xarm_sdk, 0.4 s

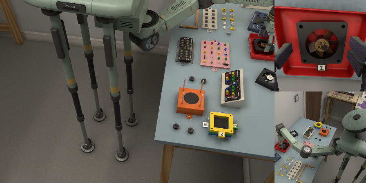R 808 168 45, 0 0 -100, -11 99 0, 102. Base. Camera 443 -1081 1025, -15 63 -77, 98 22 0
arm.set_servo_cartesian([807.5, 168.3, 45.4, -179.9, 0.1, -173.6])
arm.set_gripper_position(726)
base.move(0.0, 0.0, 0.0)

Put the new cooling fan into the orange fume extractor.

arm.set_servo_cartesian([814.9, 70.5, 71.2, -180.3, 0.0, -188.2])
base.move(-0.1, -0.2, 0.0)
